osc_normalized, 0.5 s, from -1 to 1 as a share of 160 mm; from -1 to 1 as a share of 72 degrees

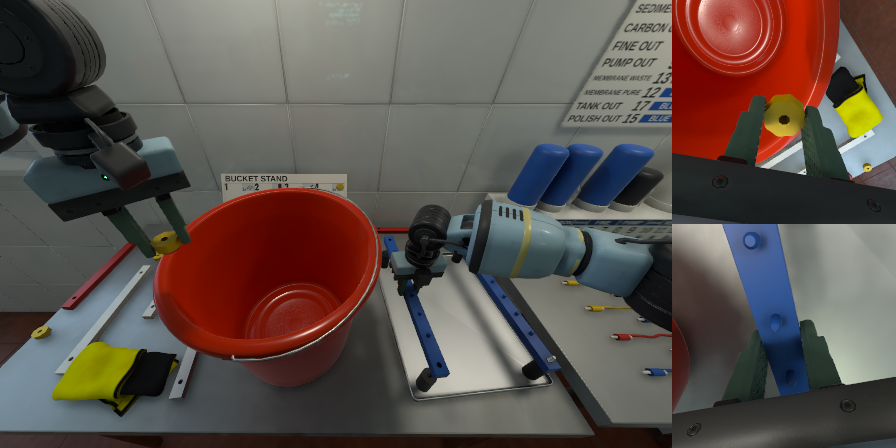R 510 -184 121, 0 0 -100, 9 -100 0, 28. L 394 229 406, 0 0 -100, -60 80 0, 31. Base. Head 0 40. Camera 178 0 615, 77 0 -64, 0 -100 0

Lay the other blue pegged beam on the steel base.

[0.002, 0.005, -0.097, 0.000, 0.000, 0.000, 0.68, 0.000, 0.000, 0.000, 0.000, 0.000, 0.000, 0.62, 0.000, 0.000, 0.000, 0.000, 0.000]
